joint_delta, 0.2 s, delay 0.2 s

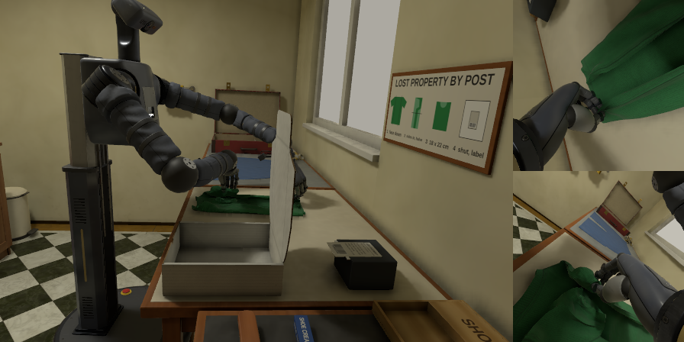R joints 47 24 -80 103 74 -38 -29, 374 109 51, -1 30 -95, -4 95 30, 0, tips 17 44 123, 22 58 126, 4 55 126, -12 49 122, -28 52 109. L joints 73 22 -94 62 77 -51 -36, 655 129 33, 18 39 -90, -30 90 33, 0, tips 17 -46 121, 22 -60 125, 4 -59 124, -12 -55 122, -27 -57 109. Torso joints 688. Base. Camera 495 -1186 442, 0 97 -23, 100 1 5

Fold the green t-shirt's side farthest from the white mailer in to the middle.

R497505502498515506484500t501519492i498484494m500492497r500500499l501499500 L503492496496494494507500t500485493i499514495m500504498r500500500l500500500 B500500500
